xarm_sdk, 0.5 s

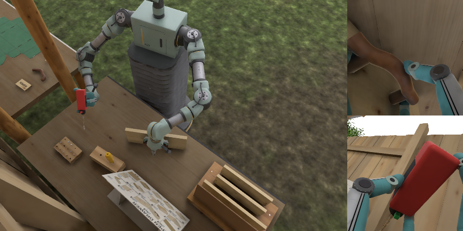R 577 -177 1033, 54 40 74, 52 -85 8, 82, tips 0 -9 144, 64 42 148, -48 37 151. L 599 241 841, 2 -9 -100, 97 26 0, 84, tips 0 3 144, 59 -40 147, -65 -39 147. Base. Camera 1077 546 2141, -48 -20 -86, -41 91 2
right.set_servo_cartesian([577.5, -177.3, 1033.4, 6.4, -42.1, -153.0])
right.set_gripper_position(490)
right.move_thumb(0.0, -9.3, 143.6)
right.move_index(64.3, 42.2, 147.7)
right.move_middle(-47.8, 37.4, 150.6)
left.set_servo_cartesian([599.2, 240.6, 841.0, -180.0, 5.3, 105.0])
left.set_gripper_position(505)
left.move_thumb(0.0, 3.1, 143.7)
left.move_index(59.2, -40.2, 146.5)
left.move_middle(-64.8, -39.3, 147.3)
base.move(0.0, 0.0, 0.0)

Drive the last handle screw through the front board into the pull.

right.set_servo_cartesian([675.3, -203.7, 1011.1, -18.4, -67.7, -155.9])
right.set_gripper_position(400)
right.move_thumb(0.0, 23.3, 116.7)
right.move_index(37.6, 16.4, 152.4)
right.move_middle(-28.0, 10.2, 149.9)
left.set_servo_cartesian([599.4, 240.1, 840.6, -180.1, 5.2, 105.1])
left.set_gripper_position(415)
left.move_thumb(0.0, -24.8, 121.0)
left.move_index(30.0, -17.5, 148.9)
left.move_middle(-35.1, -17.7, 150.8)
